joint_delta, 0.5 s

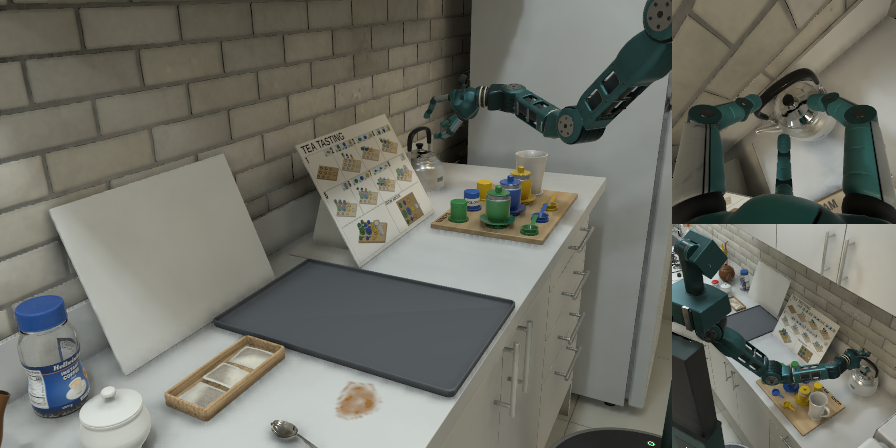R joints 63 38 67 77 -46 92, 508 -544 200, 67 -44 -60, -67 -2 -74, 62, tips 0 -39 153, 34 20 153, -34 19 153. Torso joints 777. Base. Camera 610 1269 539, 11 -93 -34, -99 -10 -5

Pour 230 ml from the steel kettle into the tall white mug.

R468477492579687582499i500500500m500500500 B500500500
